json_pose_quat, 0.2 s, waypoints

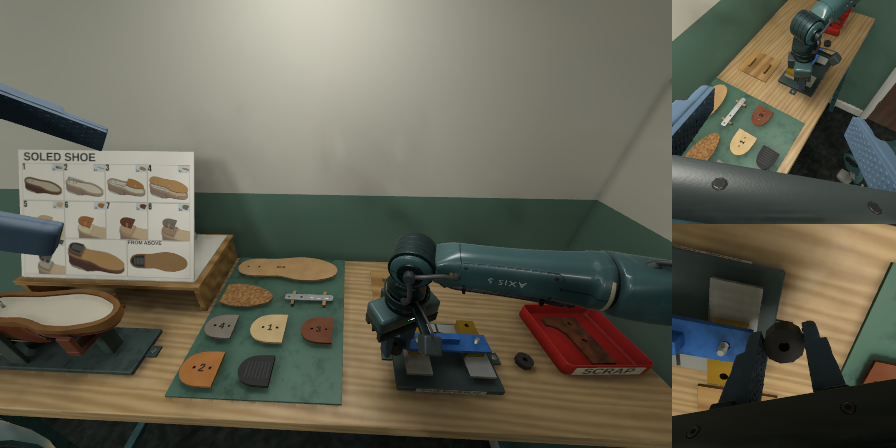R 418 -31 86, 2 0 -100, -56 83 -1, 31. L 244 238 466, 56 -61 -56, -81 -53 -23, 110. Base. Camera 117 18 532, 83 17 -54, 21 -98 0
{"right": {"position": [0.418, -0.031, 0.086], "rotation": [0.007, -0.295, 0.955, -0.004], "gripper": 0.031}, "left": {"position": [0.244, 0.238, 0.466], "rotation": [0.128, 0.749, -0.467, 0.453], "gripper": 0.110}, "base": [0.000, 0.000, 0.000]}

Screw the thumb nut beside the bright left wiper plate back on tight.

{"right": {"position": [0.438, -0.060, 0.105], "rotation": [0.008, -0.422, 0.907, -0.003], "gripper": 0.000}}
